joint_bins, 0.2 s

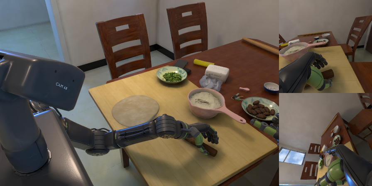R joints 43 31 -6 102 -99 64 -97, 557 -148 1093, 7 100 7, 95 -4 -32, 96, tips 15 -12 123, 21 106 124, 4 106 125, -13 107 122, -28 104 102. L joints 33 11 -37 102 4 -69 66, 579 13 826, 32 -45 -83, -94 -25 -23, 45, tips 15 -17 124, 21 -77 125, 4 -77 125, -12 -78 122, -27 -80 109. Torso joints 319. Camera 54 -341 1498, 42 69 -58, 85 -53 -2

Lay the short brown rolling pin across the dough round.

128 128 128 128 128 128 128 255 128 128 128 128 128 128 128 128 128 128 128 128 128 128 128 126 128 128 127 127 131 128 120 128 128 128 128 128 128 128 128 128 128 128 128 128 128 128 128
